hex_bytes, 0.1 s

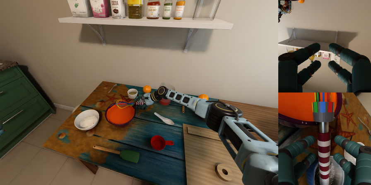R -9 549 527, -74 64 22, -23 -54 81, 32, tips 19 -24 131, 19 25 131, -19 24 131, -19 -25 131. L -560 366 217, 52 0 85, -85 0 52, 13, tips 19 14 131, 19 -15 131, -19 -14 131, -19 15 131. Base. Camera 1390, 0 65 76, 100 0 0

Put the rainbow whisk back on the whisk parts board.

800800800800800800C448008437FF8007C18018007C180080083280E800800800800800800E31800800800800800800800800800800800800800800800
